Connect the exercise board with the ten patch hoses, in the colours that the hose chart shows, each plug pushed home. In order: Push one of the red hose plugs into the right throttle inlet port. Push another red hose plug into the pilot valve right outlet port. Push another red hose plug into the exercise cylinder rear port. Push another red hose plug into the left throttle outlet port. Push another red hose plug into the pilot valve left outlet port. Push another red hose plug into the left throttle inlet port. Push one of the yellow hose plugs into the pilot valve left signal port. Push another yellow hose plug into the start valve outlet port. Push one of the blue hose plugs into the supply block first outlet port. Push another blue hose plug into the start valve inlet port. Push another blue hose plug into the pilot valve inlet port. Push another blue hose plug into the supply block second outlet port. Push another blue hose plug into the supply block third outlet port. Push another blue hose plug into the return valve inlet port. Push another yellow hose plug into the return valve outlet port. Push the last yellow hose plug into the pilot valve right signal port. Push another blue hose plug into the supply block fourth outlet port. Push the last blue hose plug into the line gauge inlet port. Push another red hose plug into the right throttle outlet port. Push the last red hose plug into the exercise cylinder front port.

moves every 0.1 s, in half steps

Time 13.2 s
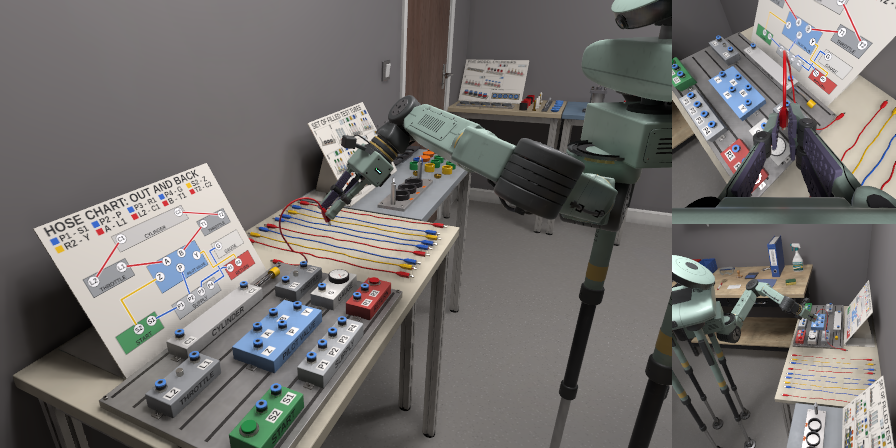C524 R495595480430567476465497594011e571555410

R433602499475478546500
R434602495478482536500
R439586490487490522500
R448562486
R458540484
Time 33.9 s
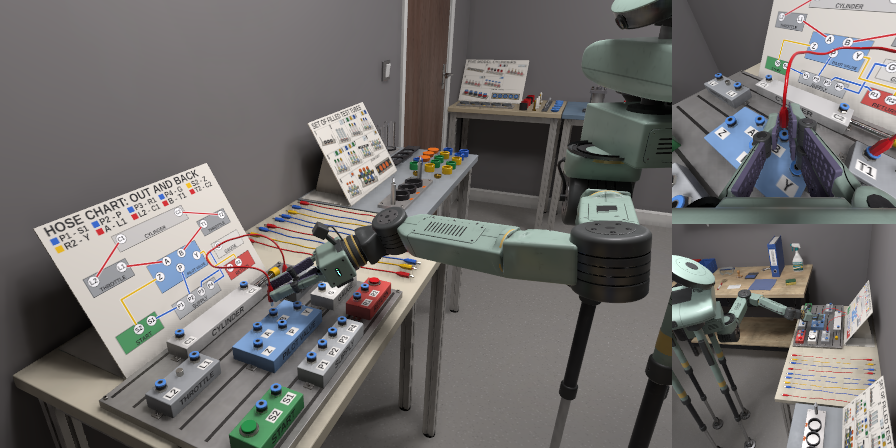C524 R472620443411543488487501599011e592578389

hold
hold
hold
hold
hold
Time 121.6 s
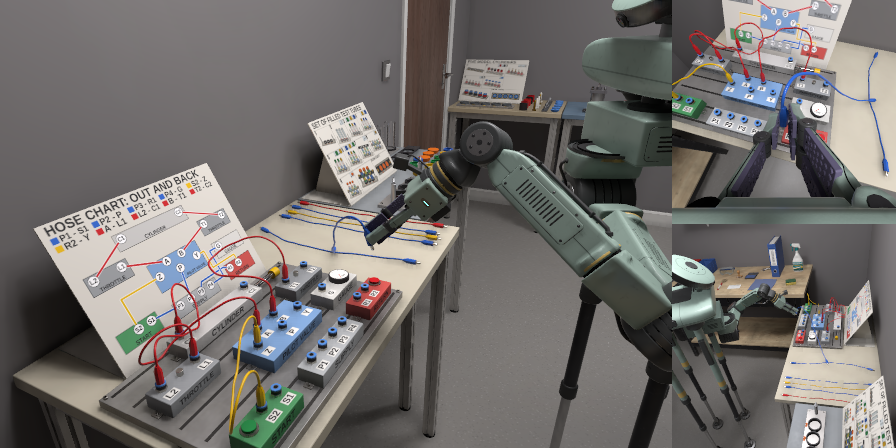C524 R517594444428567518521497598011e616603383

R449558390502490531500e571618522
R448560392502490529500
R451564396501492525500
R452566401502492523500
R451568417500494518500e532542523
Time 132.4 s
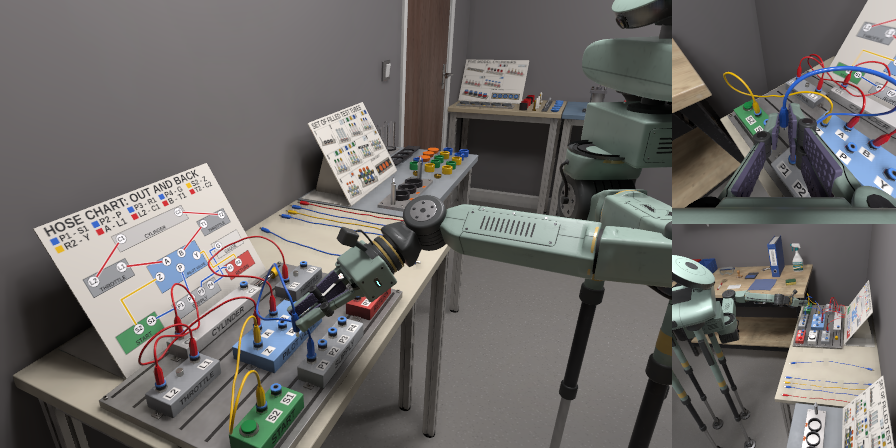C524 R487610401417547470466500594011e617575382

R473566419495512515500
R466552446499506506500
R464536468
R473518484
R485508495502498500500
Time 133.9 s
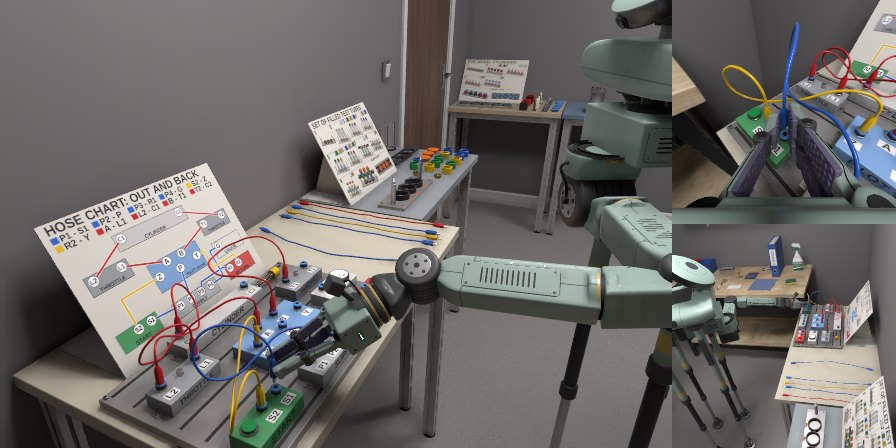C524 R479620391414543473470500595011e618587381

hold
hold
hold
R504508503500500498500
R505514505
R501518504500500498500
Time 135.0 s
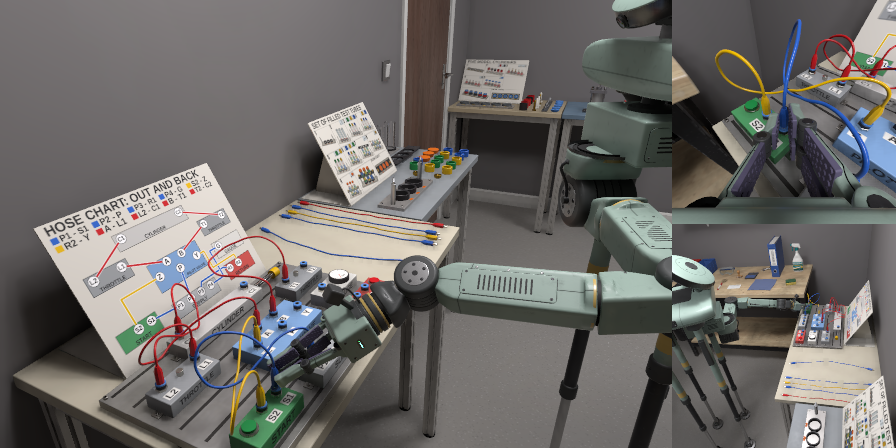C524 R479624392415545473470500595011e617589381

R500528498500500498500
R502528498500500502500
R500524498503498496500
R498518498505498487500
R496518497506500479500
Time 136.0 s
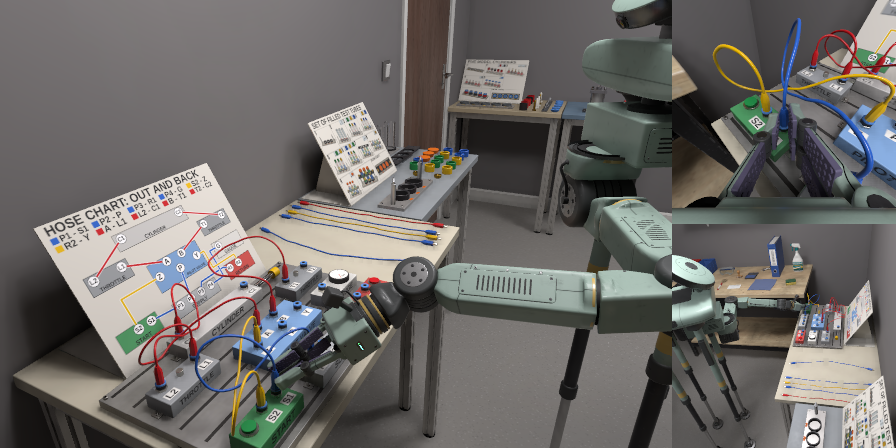C524 R479626392415546473470500595011e617588381

R500500500499500504500
hold
hold
R500500500500500502513
hold
hold
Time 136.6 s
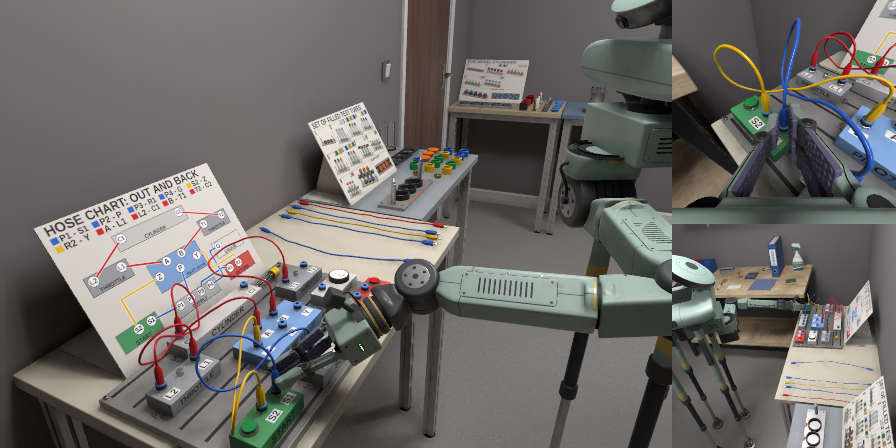C524 R480626392415545473470500595011e618590381

hold
hold
hold
hold
hold
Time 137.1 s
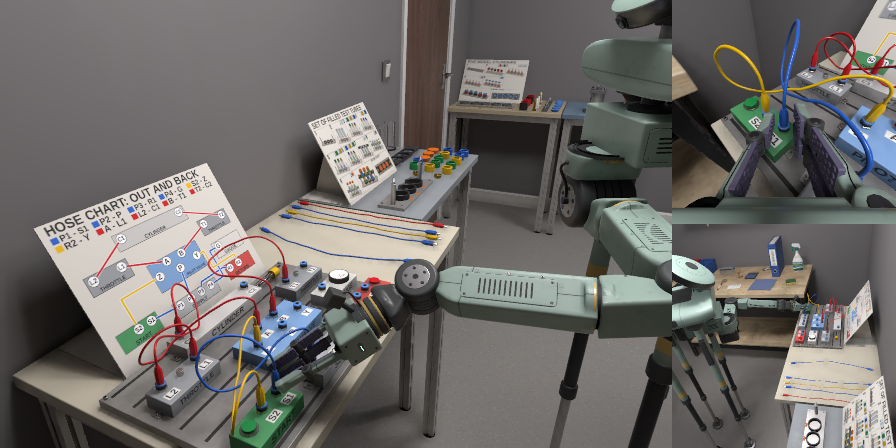C524 R479626392414544473470500595024e618590381

R502498500
R515486505
R535472511
R564456519501500496500
R584446531502504492500
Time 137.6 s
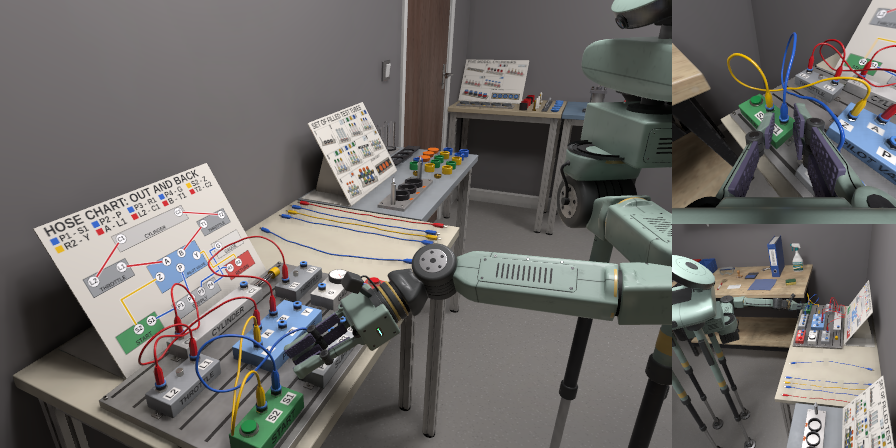C524 R489619395415546473470500595024e624586381

R593448555505508485500
R588462581509514473500
R575476603513518464500
R567486615514520460500e502424521
R559492624513520456500e474468509
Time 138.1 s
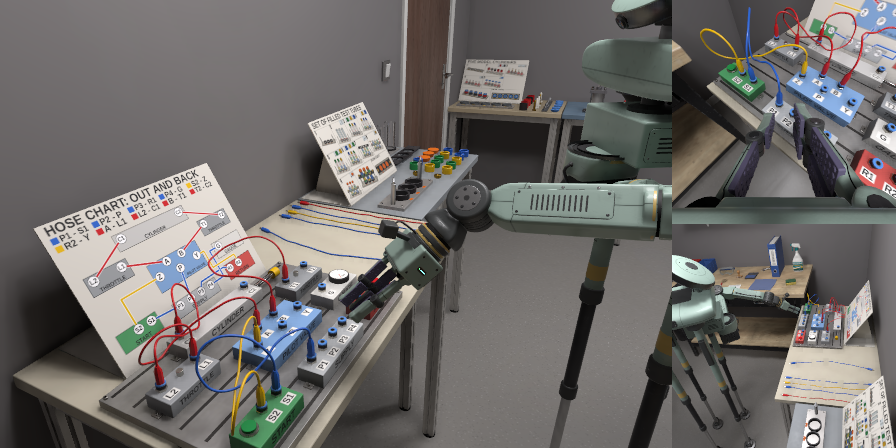C524 R510611418428568489483497598024e635561385

R554496627514522452500e447492502
R551496631513526447500e425480507
R547498632511526445500e401492507
R546498629509526445500e383494515
R545500633507528442500e369494525
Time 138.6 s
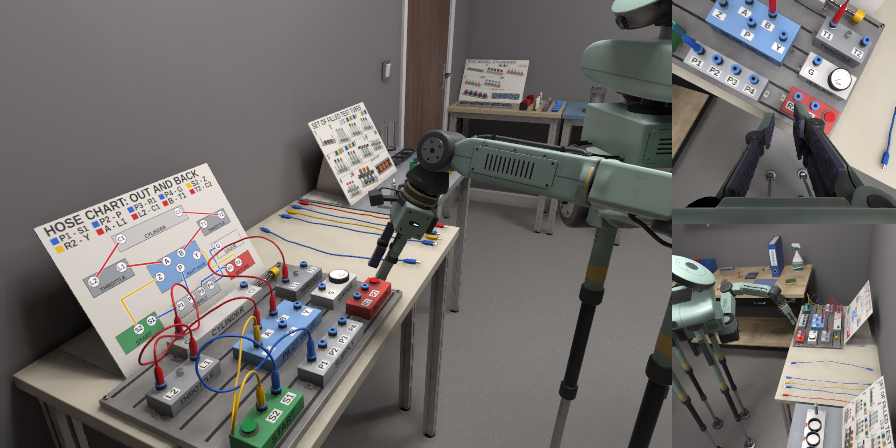C524 R521610447460592506499493600024e616559387

R545502633505528442500e356504537
R543504631503526444500
R543508631501524445500
R543512631500524449500e367494582
R542520629499522453500e376502589
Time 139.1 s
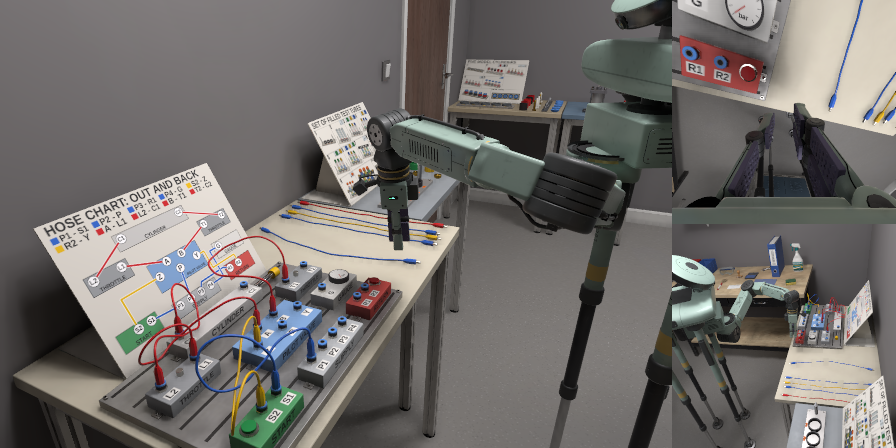C524 R534612484514598511519486597024e580558401

R541530622497520455500e383514597
R540546616496518460500e393530599
R534558605494516466500e410542592
R529568581497512475500e432546574
R518568555499508484500e455544552
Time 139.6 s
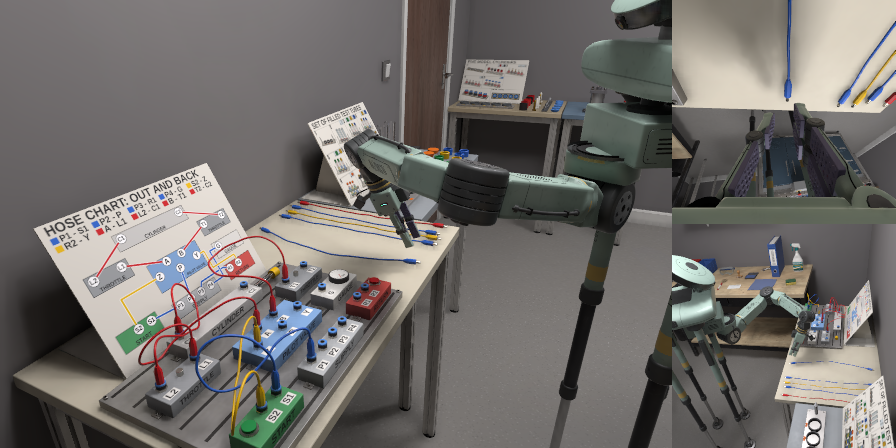C524 R543626510545589503528483595024e554566426

R509556526500504492500e477534524
R504542511e491522506
R500522502
hold
hold
hold
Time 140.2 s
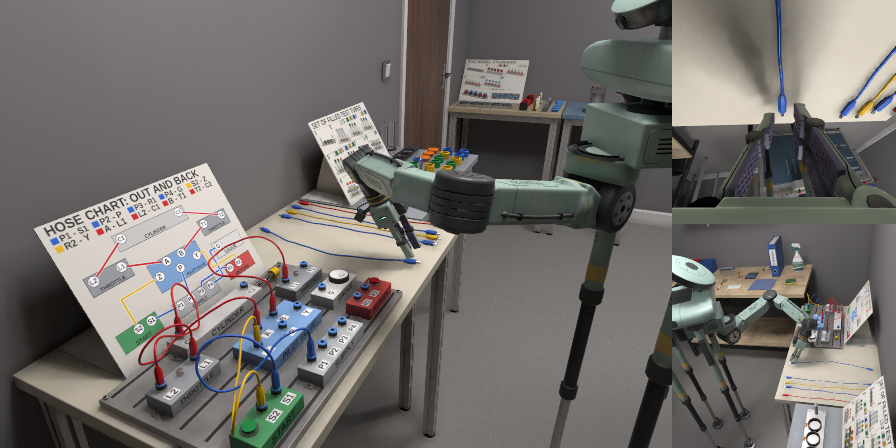C524 R543633513547588502528483594024e551571429

R498512500
R498524502502498502500
R498526502
R500522500
R500516500
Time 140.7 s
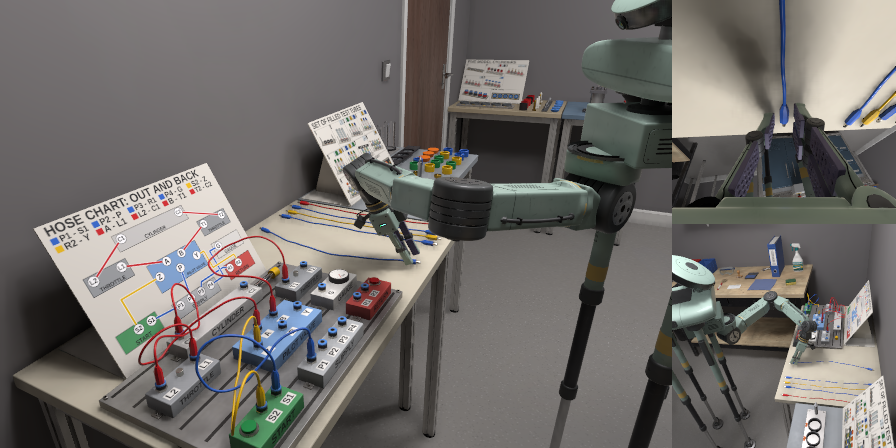C524 R543638513546589503528482594024e551574429

R500514500
hold
hold
R500504500500500500476
hold
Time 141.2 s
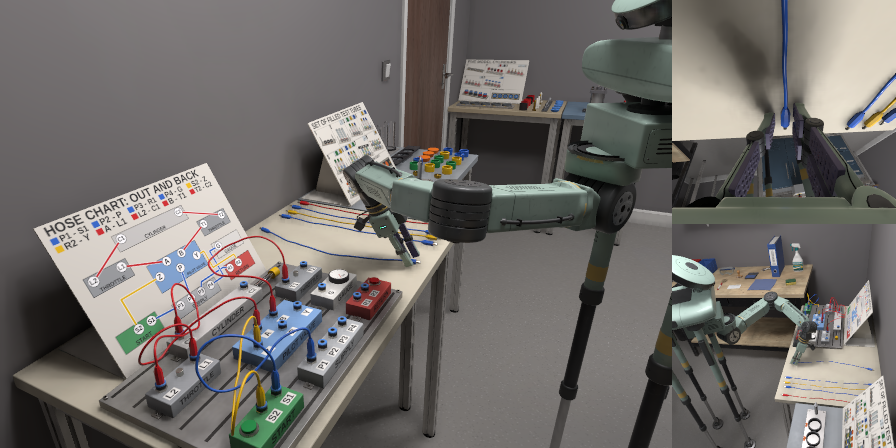C524 R543639513546589503528482594020e550575429

hold
hold
hold
R498504498
hold
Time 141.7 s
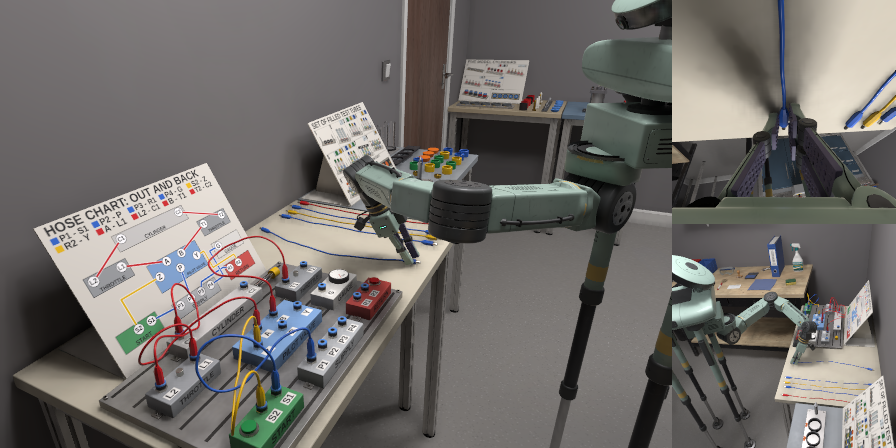C524 R543639513546589503528482594011e550575429

hold
R498500498
R498482498498500500500e502484502
R497456495e506470499
R494422489500496508500e519450485
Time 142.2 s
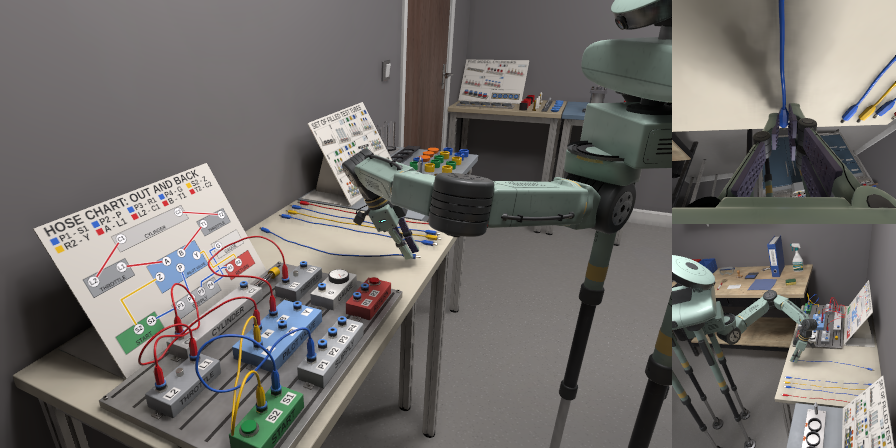C524 R543633513546589503528483594011e551572429

R488398479502492519500e537434467
R480382467505486527500e554424454
R477380461506484534500e558446446
R473378454504482540500e560460445
R465380448504480544500e558474446
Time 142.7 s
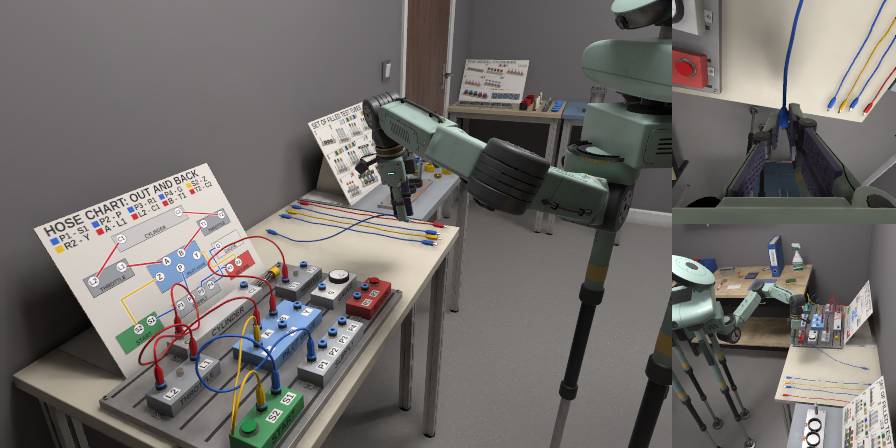C524 R537603503517598511519486597011e564557417

R456394436503478547500e560482447
R446408424502476551500
R436430412500476553500
R429450404498474553500e578490446
R421472396495474554500e578502446
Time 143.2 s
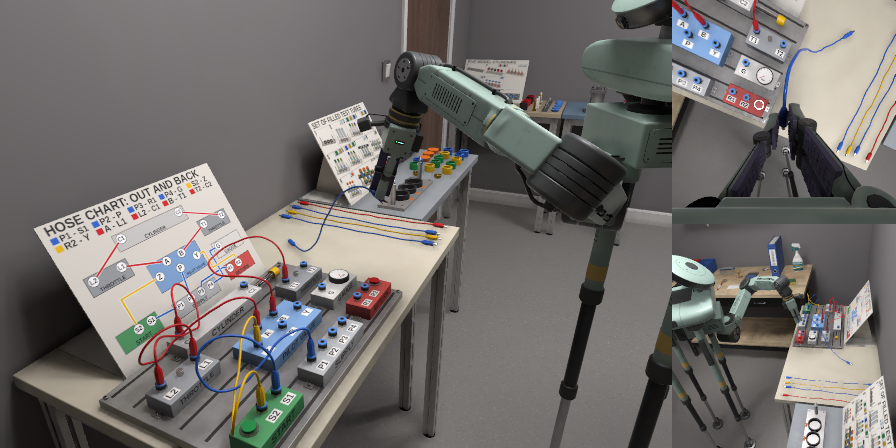C524 R521584482469595510503491600011e582553403

R419488394493474556500e575512450
R417504394491476555500e566524456
R415516393489476555500e559532459
R417532396488476551500e546540464
R420546400486478548500e535548470
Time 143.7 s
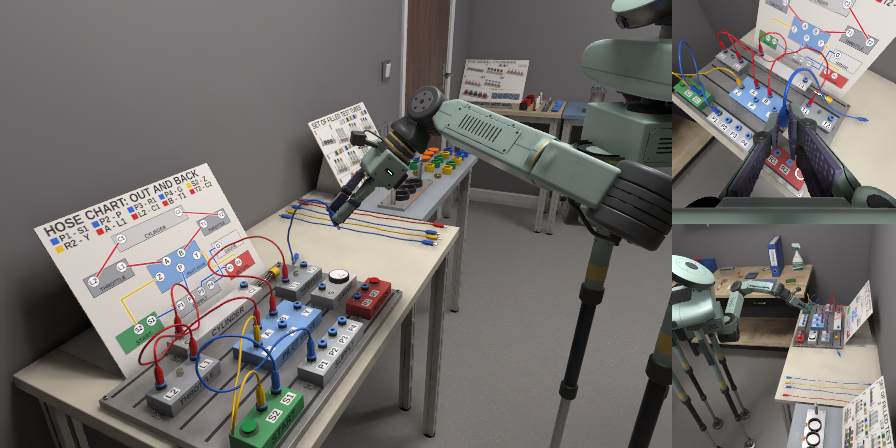C524 R500587454430571491484497599011e598559391

R428568412487480544500
R438586424488482540500
R449604441489484535500
R456612455488486528500
R460602467492492519500
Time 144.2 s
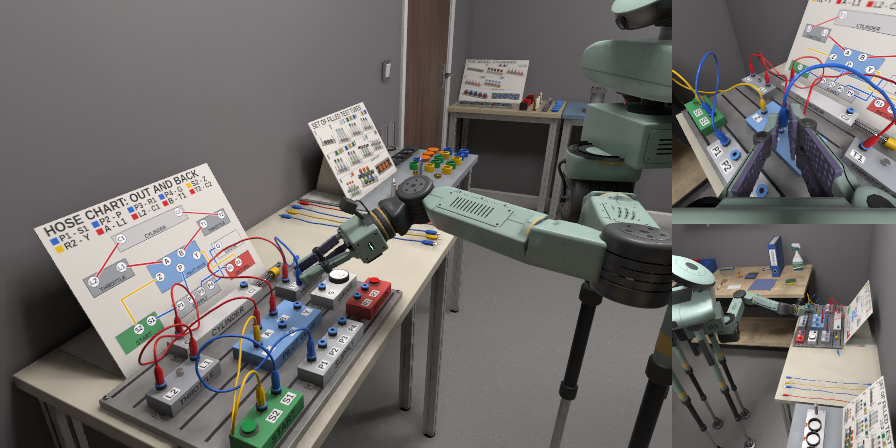C524 R485610437415545474471500596011e599578386

R460578474496496509500
R463552480
R467532489
R480514496
R492506498
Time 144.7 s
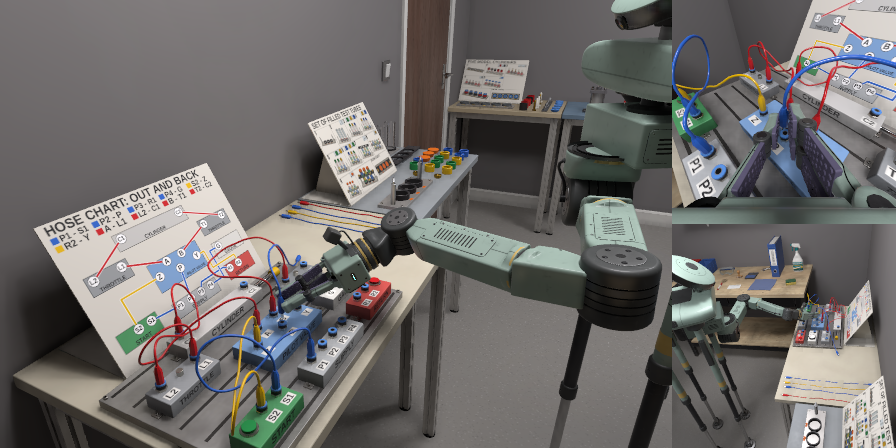C524 R478620434414542472470500595011e595587387

hold
hold
hold
hold
R501508504
R503514507500500498500
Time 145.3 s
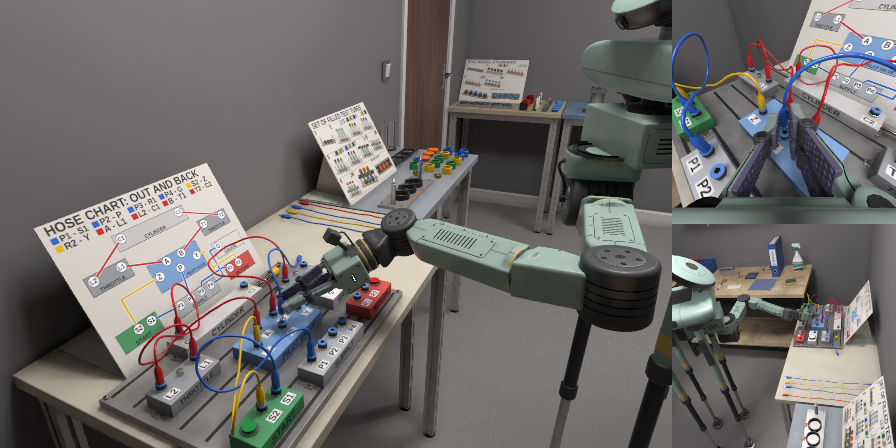C524 R478621434414543472470500595011e595587387

R499516504
R494514499
R496518497500500498500
R500520498501500496500
R500526498503500495500
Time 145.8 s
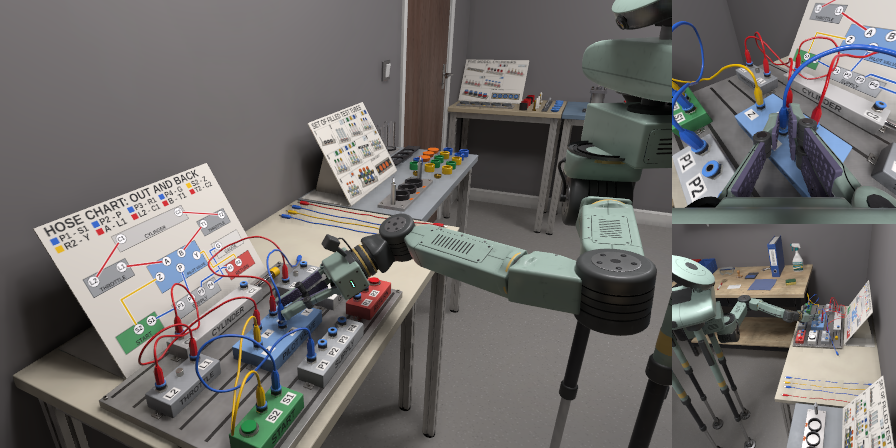C524 R477624434414543473470501595011e594589388

R500528498504500493500
R500526498501500494500
R500526498501500496500
R498524498502498490500
R498514498505500487500
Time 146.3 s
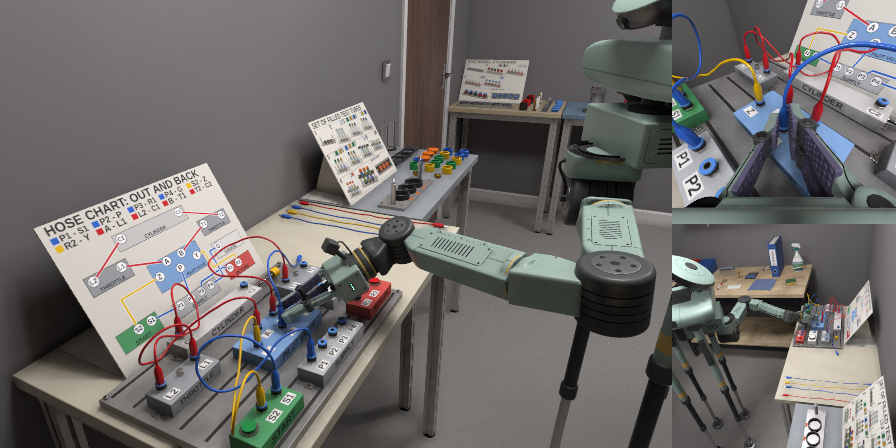C524 R477625434415545473470500595011e594590388

R498508498501500494500
R502502500499500506500
R502500500498500508500
hold
hold
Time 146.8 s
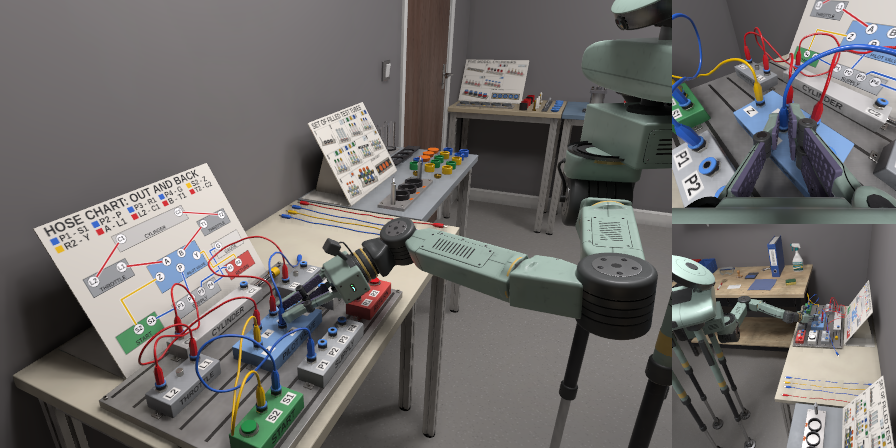C524 R478626434414543473470500595011e595590387

hold
hold
hold
R500498500498500500513
hold
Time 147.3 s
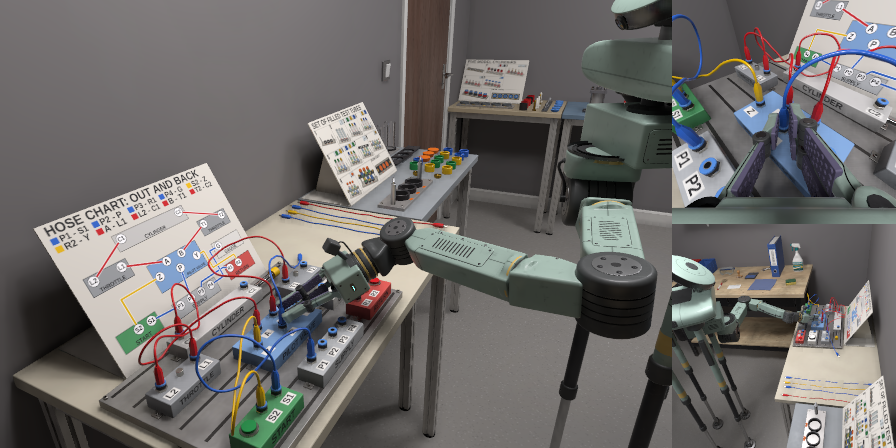C524 R478625434414543473470500595014e594590387

R500500500
hold
R502500500
R515488505
R533474511
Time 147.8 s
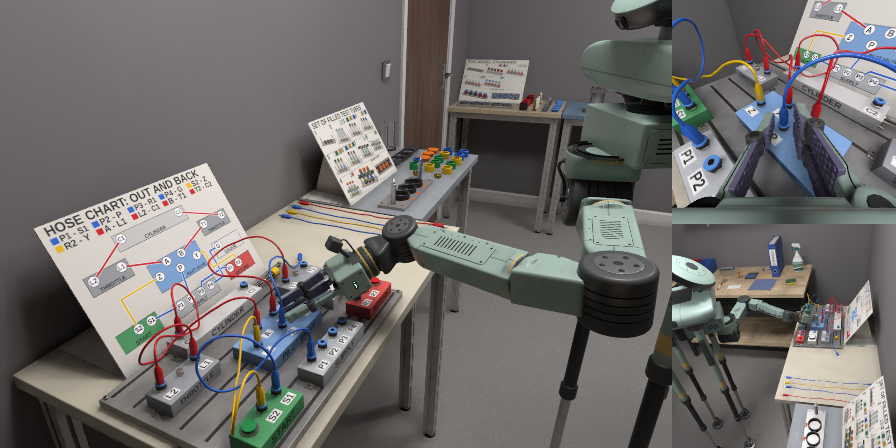C524 R480624435414543473470501595024e595589387

R560458518502498498500
R576448529504492493500
R570450557508482481500
R551460584513470468500
R523474600518462461500
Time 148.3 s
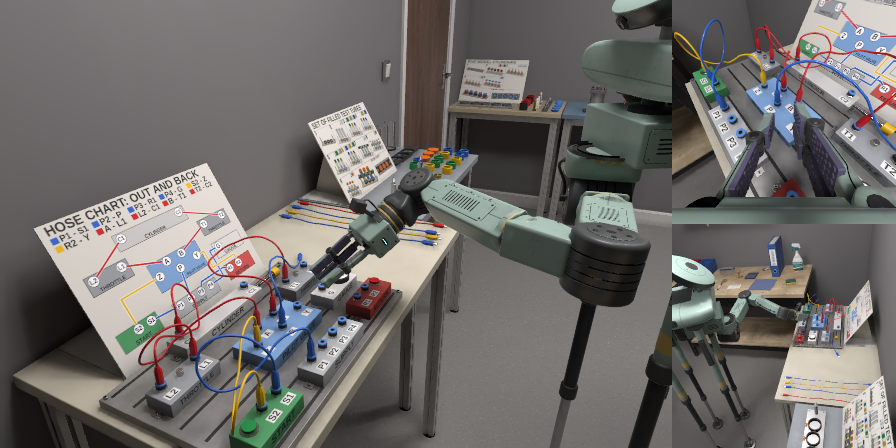C524 R495612448427558465456499590024e590579390

R498486602520460459500e358444600
R485492597524462460500e385422608
R479492594528460463500e405424609
R477496585529460465500e427444600
R473498582531462467500e437474589
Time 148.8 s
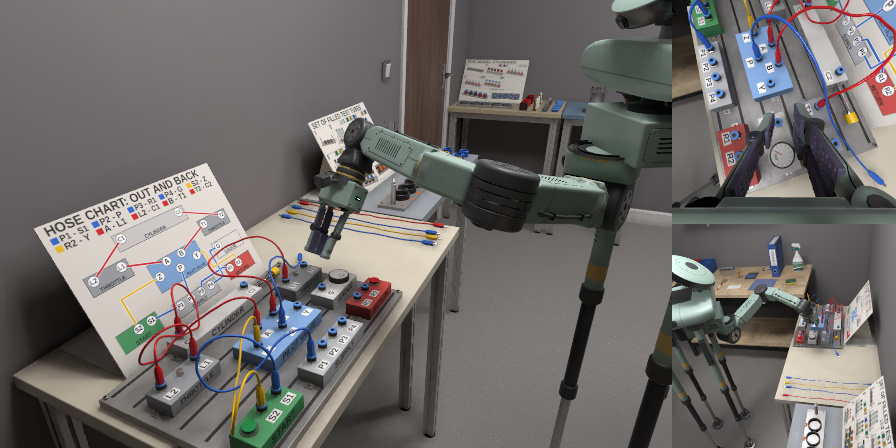C524 R491611472465586462427500569024e562564416

R472500580534462472500e444506578
R475504576536464474500e454510568
R473506574537462477500e463504564
R473506572538462481500e469512553
R473510574542462484500e471532543
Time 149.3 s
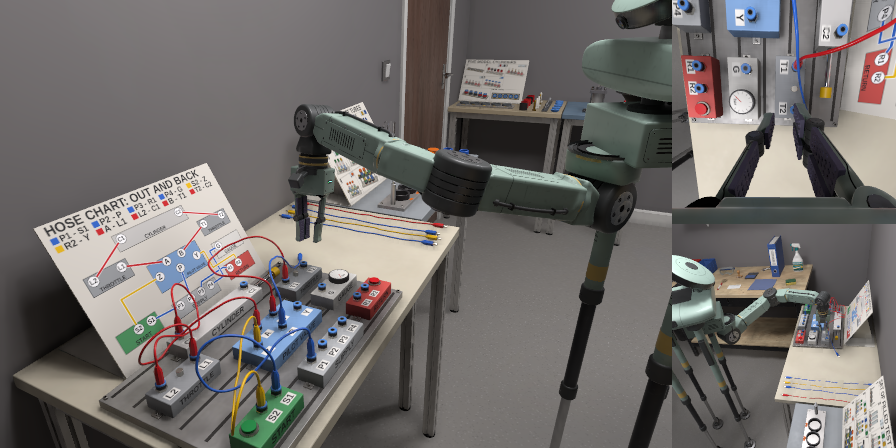C524 R484612492494599486409500540024e550565435

R473514572542464486500e475542534
R473522574543462488500e481542525
R473530576545462491500
R475542575542464494500
R475552573542464496500
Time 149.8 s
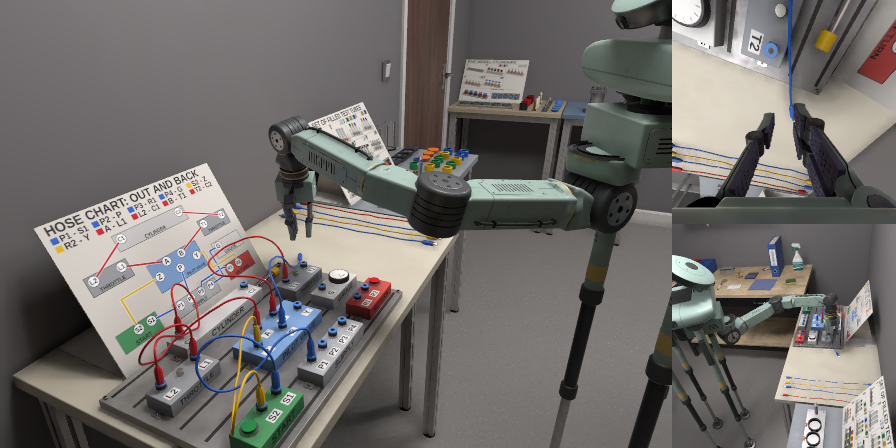C524 R477619511502597523400501508024e544577441

R482562562533472500500
R487564544524482503500
R493556523514490503500
R496542507
R500522500
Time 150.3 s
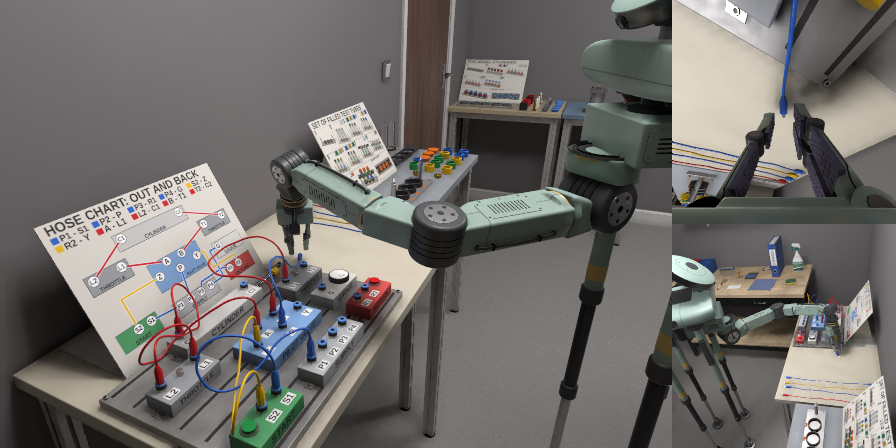C524 R475632519499593538400500496024e544590440

hold
hold
hold
R500506500502492511500
R502514502504482519500
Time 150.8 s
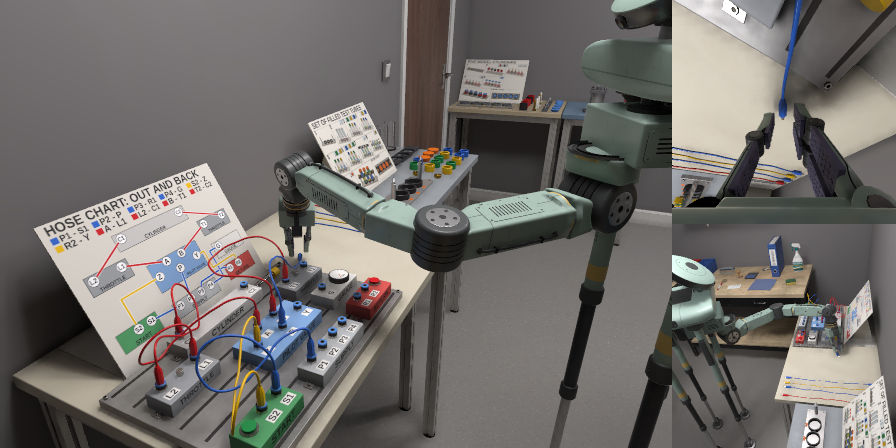C524 R475634519493592538400495492024e545592438

R504516503507478526500
R505516505507480524500
R504516503505488515500
R502518500
R500516500
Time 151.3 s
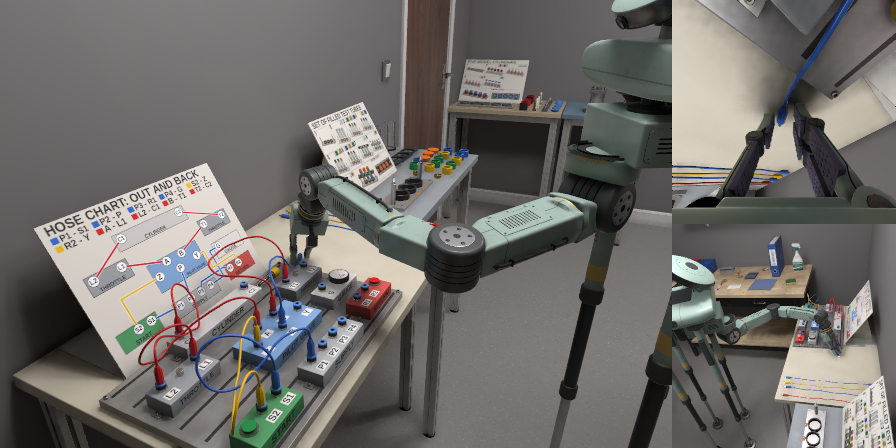C524 R475638520476588540404482480024e550596428

R500514500
hold
hold
R500504500500500500476
hold
hold
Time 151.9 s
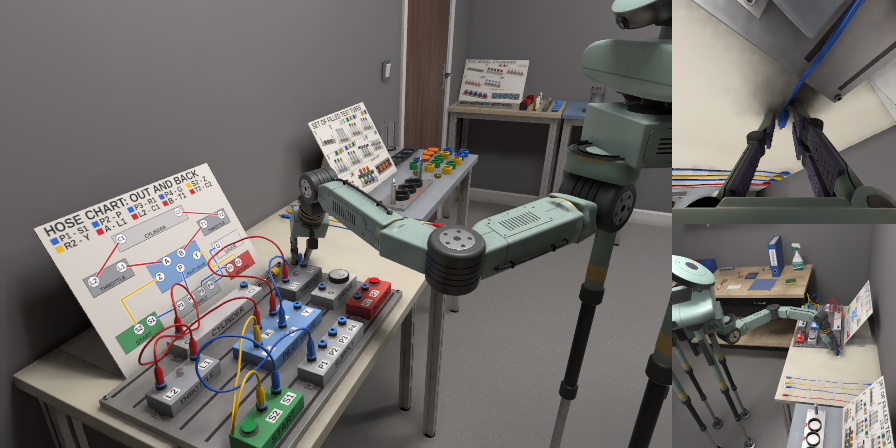C524 R475639520476588540404482480019e550597428

hold
hold
hold
hold
hold
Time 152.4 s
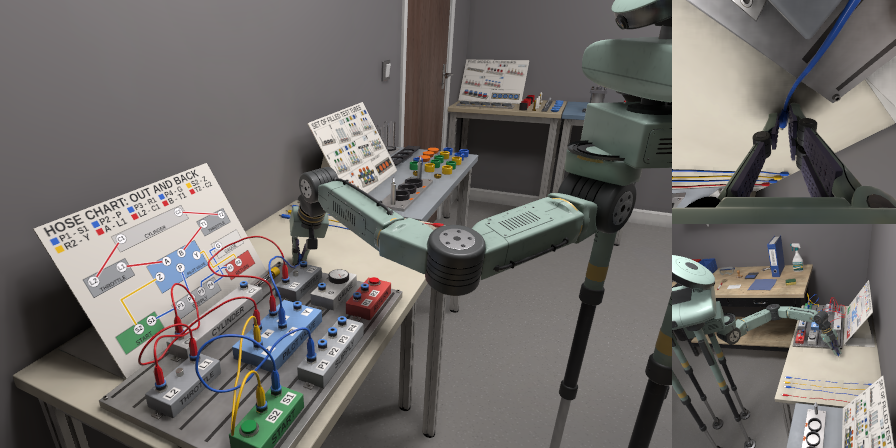C524 R475639520475588540404482480011e550597428

R502500500
R502482500
R501454496498500500500
R504420478486502497500e490436510
R509398457471506492500e491404516
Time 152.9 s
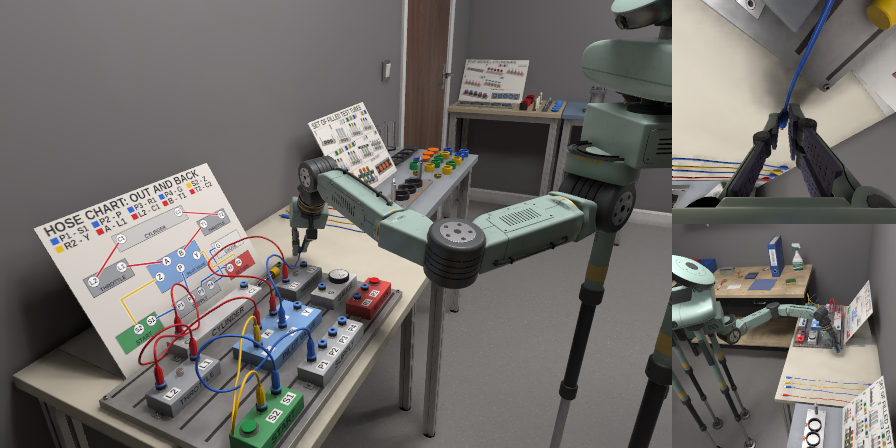C524 R476631518476590537403482481011e549592429

R515394434457510489500e490386529
R517404416445512487500
R520426402439514488500
R522448398437514487500
R525470395436514491500e511436515
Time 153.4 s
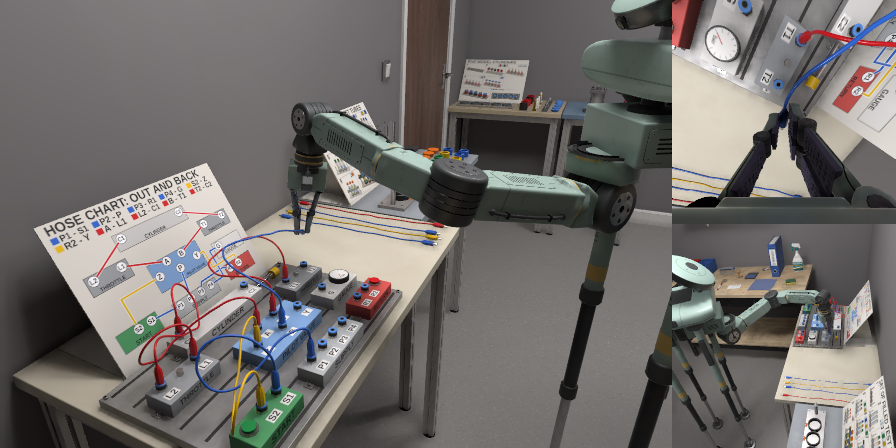C524 R480610497487599495401487499011e549568435

R523484393438514494500e516444503
R523494393438512496500e517456495
R524502391437512498500e518464491
R527508387437514500500e522468482
R528510381436514502500e525472474
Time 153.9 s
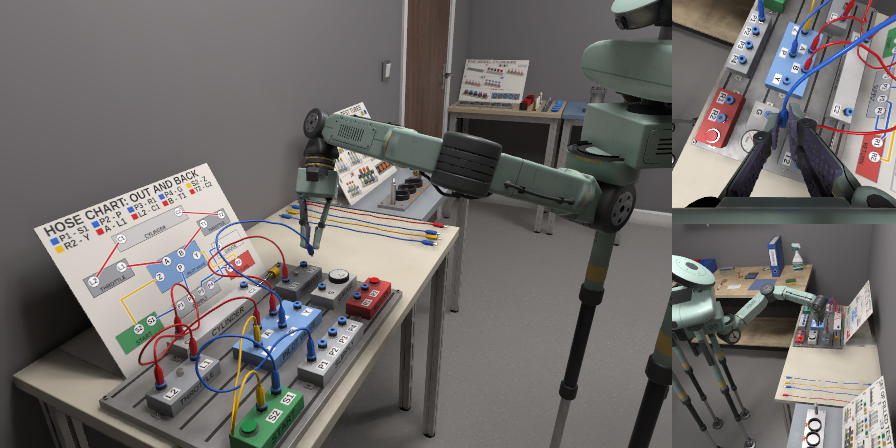C524 R486608472487586451401493514011e554556433

R529512375438514504500e529474467
R530518371440512506500e532476464
R530528371445510507500e532484462
R527534375454510507500e530492461
R518540389469508504500e529502459
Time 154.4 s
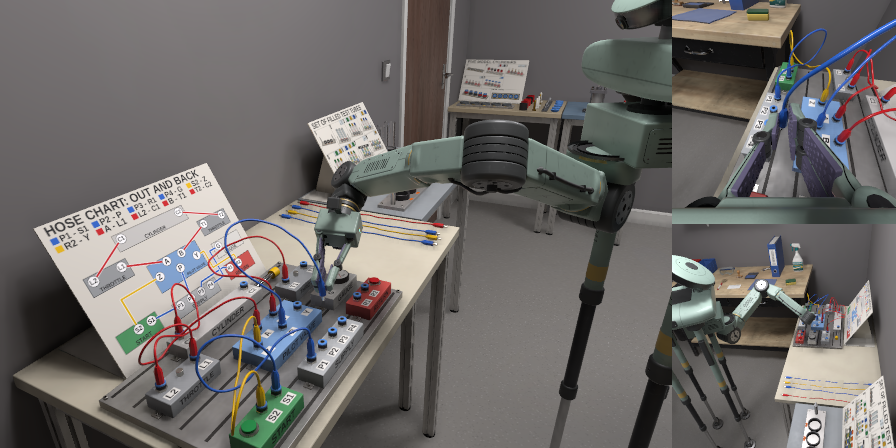C524 R494614437475546415404499528011e562551423

R507536412485504503500e524508464
R498528436e518510471
R492516458e512506482
R494508478
hold
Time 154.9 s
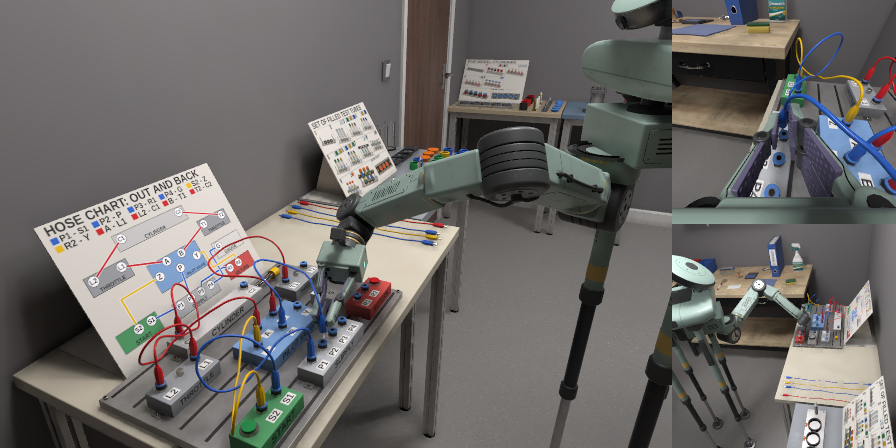C524 R494620421473540413405500530011e566553417

R500500500
hold
hold
hold
hold
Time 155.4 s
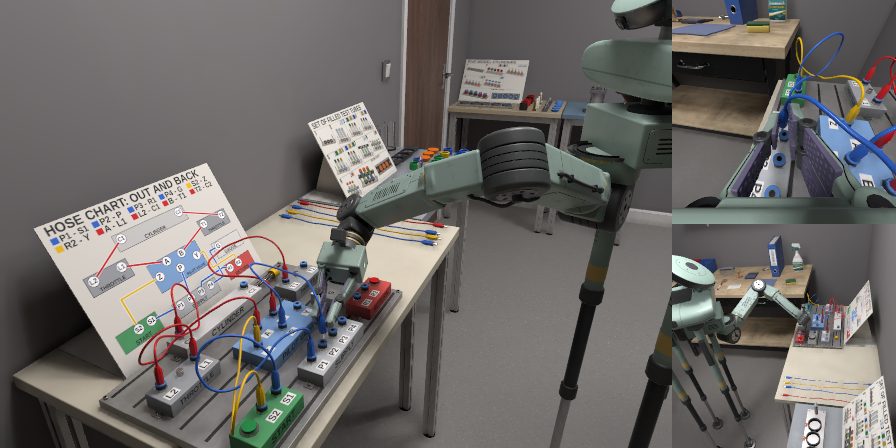C524 R494620421472540413405500530011e566553417

hold
hold
hold
hold
hold
hold
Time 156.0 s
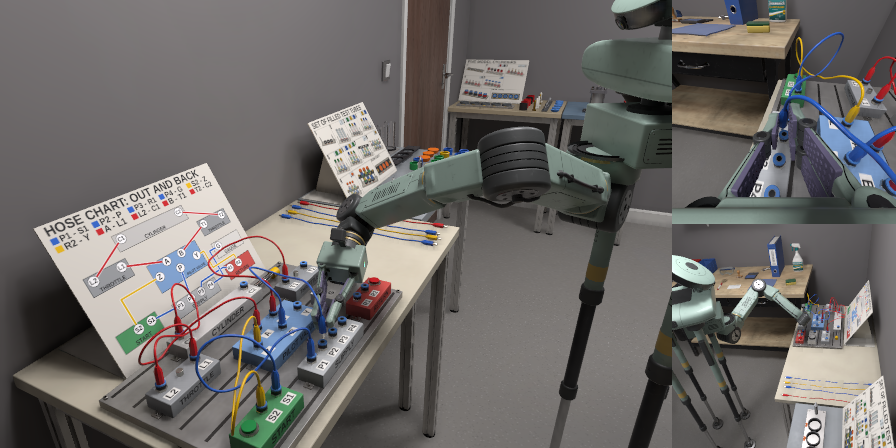C524 R494620421472540413405500530011e566553417

R498504500504500499500
R498506502509500496500
R497508504513500496500
R496508501513500496500
R496510497
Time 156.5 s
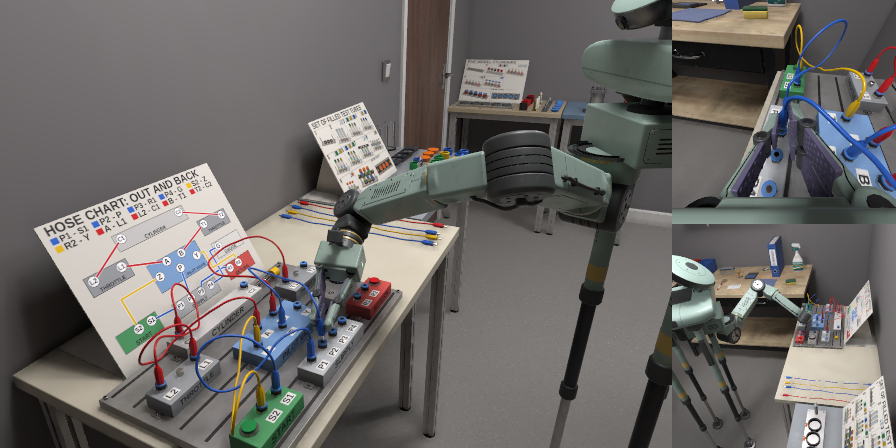C524 R493621422474548416405500530011e567553415

R497510493
R499510494
R499510496
R499514496
R498514498
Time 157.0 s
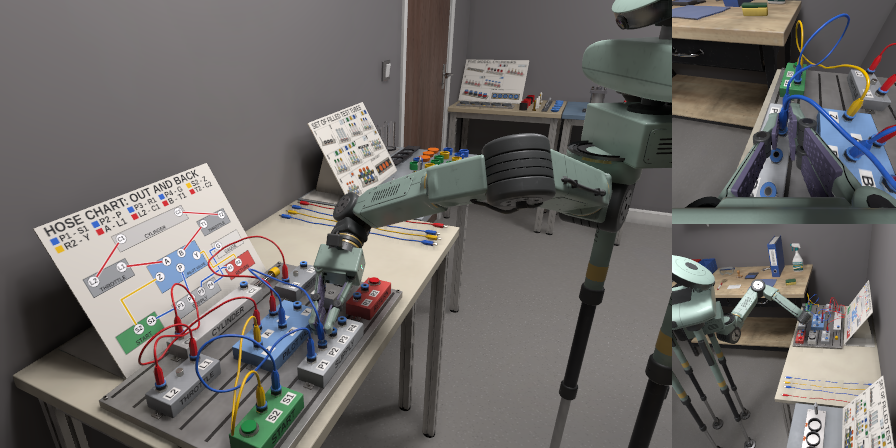C524 R493623421474548416405500530011e567555415

R500512500
hold
hold
R503514496504500499500
R505518495505500497500
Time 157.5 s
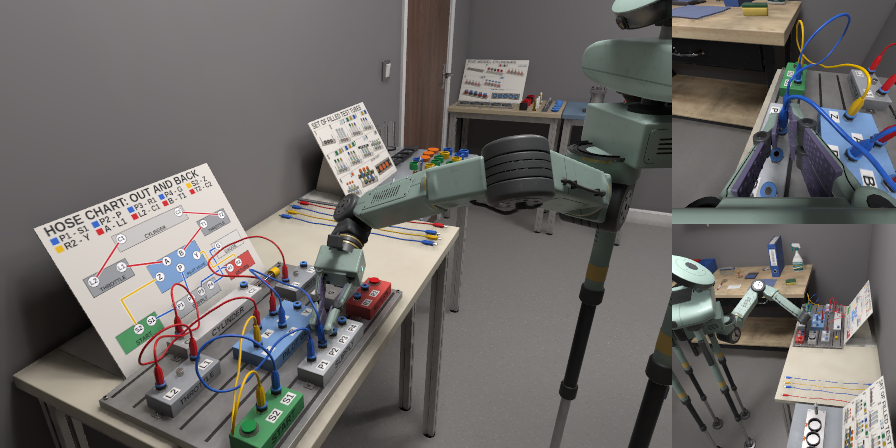C524 R493623421473548416405499530011e567555415

R505524493505500495500
R505528493
R505530495498500498500
R504530499496500499500
R502528498505500495500
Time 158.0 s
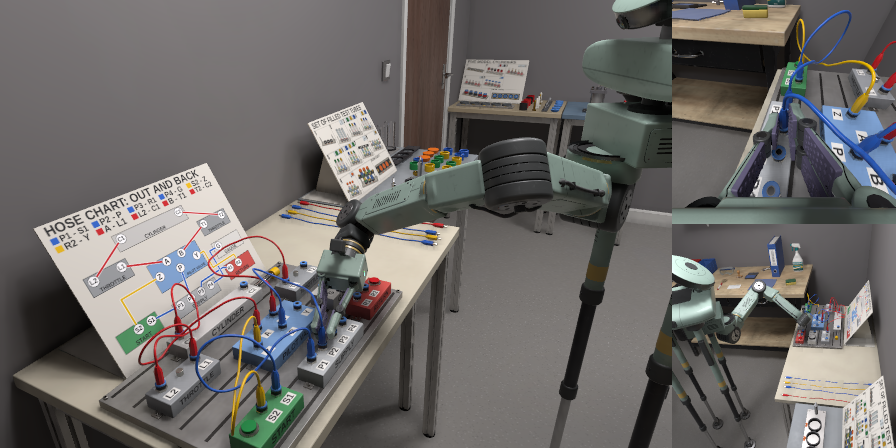C524 R494625421473544415405500530011e566556415

R501518494514498493500
R500518490520500490500
R500518490520500492500
R502520492509500496500e507498493
R501518496498500500500
